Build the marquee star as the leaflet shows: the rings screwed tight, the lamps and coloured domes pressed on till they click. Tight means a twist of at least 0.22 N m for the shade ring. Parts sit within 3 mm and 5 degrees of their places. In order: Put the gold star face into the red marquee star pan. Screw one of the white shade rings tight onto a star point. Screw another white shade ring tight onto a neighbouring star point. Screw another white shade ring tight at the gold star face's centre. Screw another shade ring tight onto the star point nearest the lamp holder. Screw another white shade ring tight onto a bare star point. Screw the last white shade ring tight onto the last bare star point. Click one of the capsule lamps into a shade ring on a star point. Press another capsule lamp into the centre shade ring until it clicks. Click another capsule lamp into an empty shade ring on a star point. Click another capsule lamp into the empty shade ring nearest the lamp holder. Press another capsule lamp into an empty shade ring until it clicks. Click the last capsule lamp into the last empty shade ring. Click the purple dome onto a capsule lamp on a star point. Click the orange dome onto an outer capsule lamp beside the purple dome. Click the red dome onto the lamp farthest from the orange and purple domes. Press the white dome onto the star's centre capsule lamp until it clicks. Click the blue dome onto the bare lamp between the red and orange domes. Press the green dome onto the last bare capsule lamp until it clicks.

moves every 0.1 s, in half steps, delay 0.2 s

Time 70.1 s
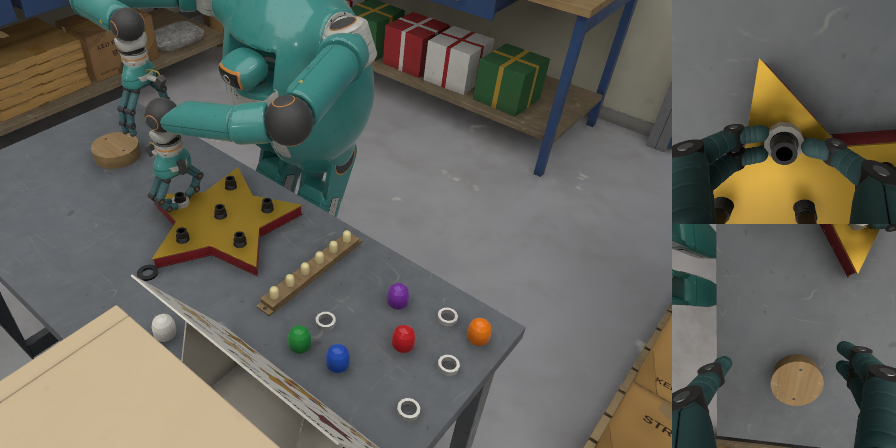C542 R387702578500600500451500413115t500433645i512565647m488566647e343648637 L411730528500600500566500575031t500525629i512477631m488477631e479657499

L502502500500536500500
L502502500500534500500
L500502500500522500500
L500502500500510500500
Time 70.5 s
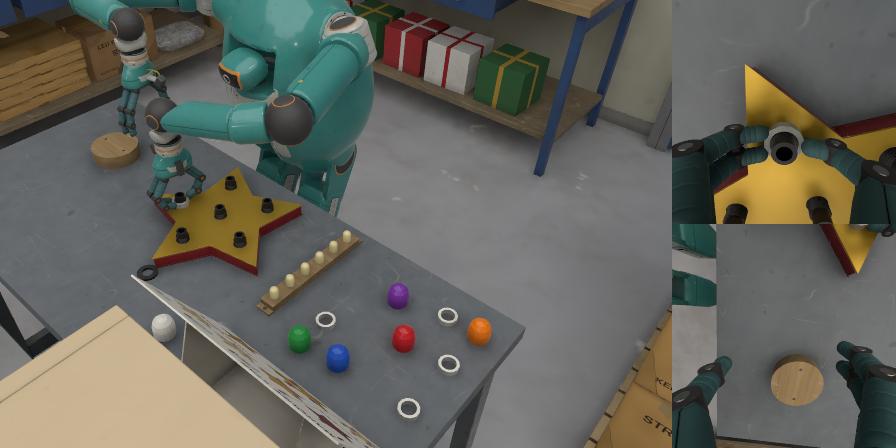C542 R387702578500600500451500413115t500433645i512565647m488566647e343648637 L411730528500600500580500560031t500525629i512477631m488477631e480657499

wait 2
Lt500491496i500509496m500509496
L500500500t500499500i500501500m500501500
L500500500500502500500t500502500i500499500m500498500
L500496500t500503500i500497500m500497500
L500476500t500504500i500496500m500496500
L500450500t500508501i500491500m500491500
